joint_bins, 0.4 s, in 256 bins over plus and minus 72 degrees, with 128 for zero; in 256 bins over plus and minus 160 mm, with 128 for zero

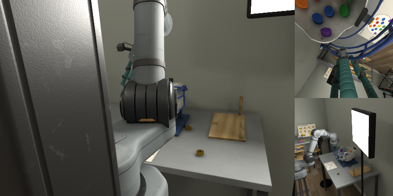R joints 13 -28 20 101 30 56 -5, 598 225 222, 16 58 -80, -34 -73 -60, 42. Torso joints 672. Base. Camera -196 -208 437, 88 38 -29, 38 -92 -7

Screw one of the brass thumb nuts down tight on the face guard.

132 130 120 121 111 146 127 84 128 128 128 128
